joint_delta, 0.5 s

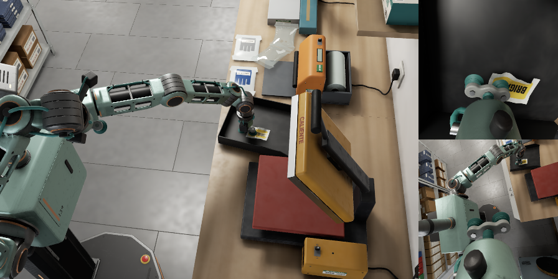R joints 166 18 72 78 52 -88 105, 325 -16 730, -11 49 -87, 99 3 -11, 40. L joints 86 27 -9 35 -21 -45 -112, 639 541 2, 8 -3 -100, 98 -19 9, 0. Torso joints 793. Camera 735 -581 1518, -14 57 -81, 99 15 -6

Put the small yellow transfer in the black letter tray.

R500501500501501500500500 L504498497504501504501540
